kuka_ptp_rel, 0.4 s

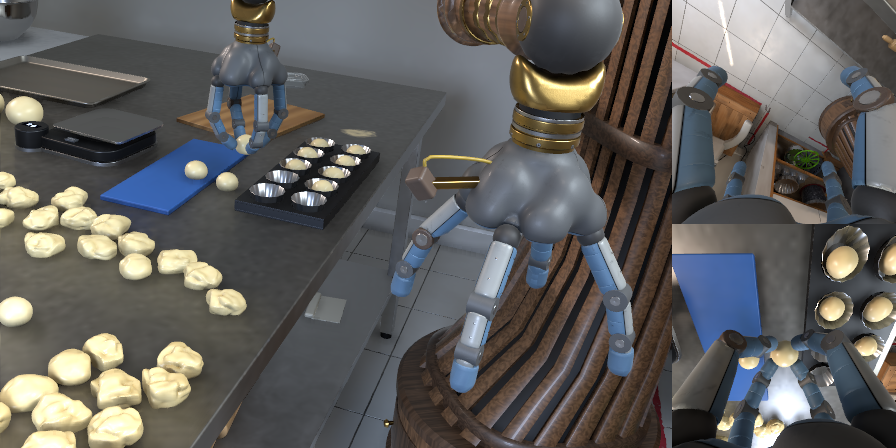R joints 31 43 -83 84 42 -90 -53, 665 -71 82, 1 0 -100, -21 98 0, 34, tips 0 -26 178, 27 0 178, 0 28 178, -26 0 179. L joints -1 49 79 88 -48 -97 55, 532 678 165, 0 0 -100, 71 -71 0, 195, tips 0 110 179, 110 0 179, 0 -110 179, -110 0 179. Torso joints 517. Base. Camera 888 1231 543, -27 -86 -42, -96 26 9

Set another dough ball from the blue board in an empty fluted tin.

R: PTP_REL {A1 -1.67, A2 -3.79, A3 -2.13, A4 4.63, A5 -3.51, A6 -1.67, A7 6.21}
R: GRIP(32.2)
L: PTP_REL {A1 -0.05, A2 0.00, A3 0.00, A4 -0.01, A5 -0.02, A6 0.02, A7 0.06}
